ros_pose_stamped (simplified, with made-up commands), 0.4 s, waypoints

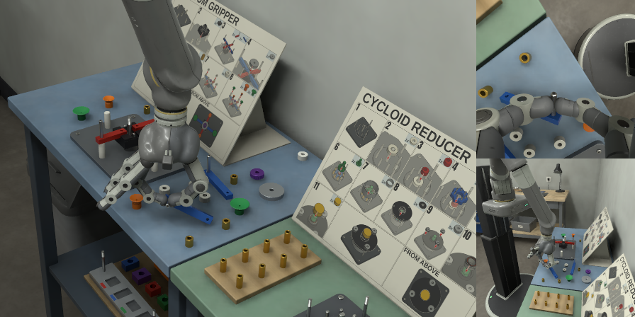R 459 -134 60, -6 -9 -99, -96 29 3, 0, tips 0 -15 158, 30 117 164, 0 9 160, -30 114 165. Camera 224 -1316 962, 25 80 -55, 96 -27 5
pose: {position: {x: 0.4590, y: -0.1335, z: 0.0599}, orientation: {x: 0.595, y: -0.802, z: 0.019, w: 0.050}}
gripper: {position: 0.0004}
thumb: {thumb_x: 0.0000, thumb_y: -0.0150, thumb_z: 0.1581}
index: {index_x: 0.0303, index_y: 0.1172, index_z: 0.1636}
middle: {middle_x: 0.0000, middle_y: 0.0087, middle_z: 0.1601}
ring: {ring_x: -0.0303, ring_y: 0.1143, ring_z: 0.1650}

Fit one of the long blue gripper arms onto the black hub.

pose: {position: {x: 0.4508, y: -0.1339, z: 0.0696}, orientation: {x: 0.675, y: -0.699, z: 0.153, w: 0.182}}
gripper: {position: 0.0000}
thumb: {thumb_x: 0.0000, thumb_y: -0.0069, thumb_z: 0.1532}
index: {index_x: 0.0303, index_y: 0.1123, index_z: 0.1670}
middle: {middle_x: 0.0000, middle_y: -0.0023, middle_z: 0.1541}
ring: {ring_x: -0.0303, ring_y: 0.1081, ring_z: 0.1687}
